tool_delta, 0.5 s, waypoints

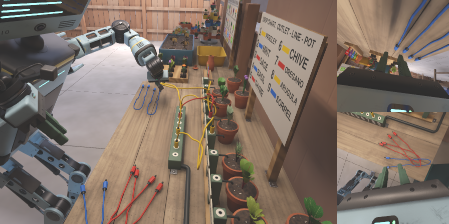R -244 304 410, 41 89 20, 46 -1 -89, 27. L -36 500 1181, 12 73 67, -99 11 6, 27. Base. Camera 1370, 1 50 86, 100 -2 0

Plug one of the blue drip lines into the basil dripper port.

R500500500 L500514565496495512500 B500500500
